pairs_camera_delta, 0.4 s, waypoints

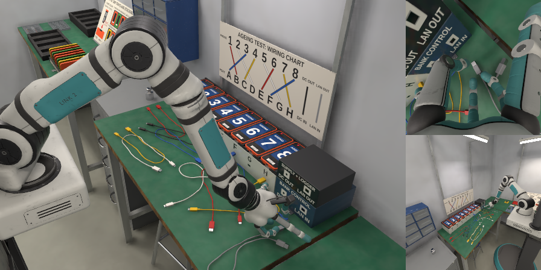R 219 249 1071, 60 49 63, -71 69 14, 33, tips 0 -25 147, 111 -36 131, 14 20 147, -15 20 146, -113 -37 129. Base. Camera 861, -1 -82 -57

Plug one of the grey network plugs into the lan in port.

position x=+2 y=+10 z=+9 rotation rx=-0.1 ry=-3.0 rz=-2.0 grip=+1 thumb thumb_x=+0 thumb_y=+0 thumb_z=+0 index index_x=+3 index_y=-1 index_z=-3 middle middle_x=+1 middle_y=+1 middle_z=+0 ring ring_x=+0 ring_y=+1 ring_z=+0 little little_x=+0 little_y=+1 little_z=+0 | base forward=+0 left=+0 turn_left=+0.0
